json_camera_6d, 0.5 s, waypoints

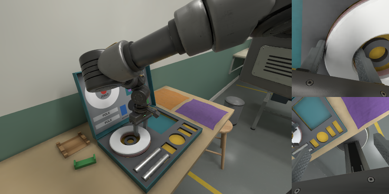R 244 -262 690, -2 88 47, 90 -19 39, 110. L -26 173 745, -2 89 46, -69 33 -65, 52. Base. Camera 546, 2 -88 -47
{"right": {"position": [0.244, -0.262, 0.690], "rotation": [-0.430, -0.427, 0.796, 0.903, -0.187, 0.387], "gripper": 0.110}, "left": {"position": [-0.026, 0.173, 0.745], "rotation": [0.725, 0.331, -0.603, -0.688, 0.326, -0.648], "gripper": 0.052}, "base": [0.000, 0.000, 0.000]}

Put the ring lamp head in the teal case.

{"right": {"position": [0.244, -0.262, 0.691], "rotation": [-0.430, -0.428, 0.795, 0.903, -0.187, 0.387], "gripper": 0.110}, "left": {"position": [-0.026, 0.177, 0.747], "rotation": [0.730, 0.325, -0.600, -0.683, 0.334, -0.650], "gripper": 0.046}, "base": [0.000, 0.000, 0.000]}
